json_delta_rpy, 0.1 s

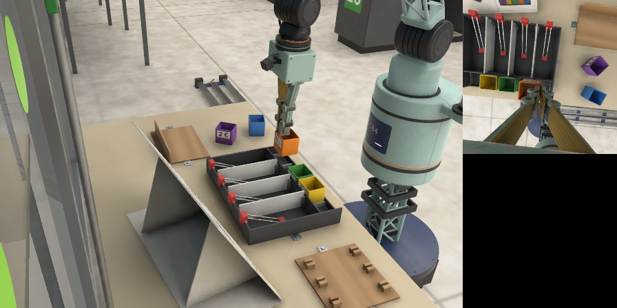R 617 166 138, 1 -3 -100, -2 -100 3, 2. Camera 1158 1164 754, -30 -79 -53, -94 35 1

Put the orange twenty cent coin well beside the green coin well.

{"arm": {"position": {"x": -1.5, "y": 4.9, "z": -3.4}, "rotation": {"roll": 0.2, "pitch": 0.0, "yaw": 0.0}, "grip": 0.00}}
